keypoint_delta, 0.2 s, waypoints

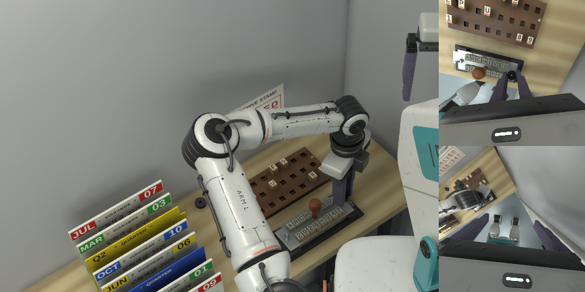R 322 961 902, 0 100 0, 100 0 -10, 128. L 158 1311 942, 0 100 0, 56 0 83, 24. Camera 2149, -7 76 64, 100 9 0

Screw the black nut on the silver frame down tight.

R500500500 L499501501495500471509500526
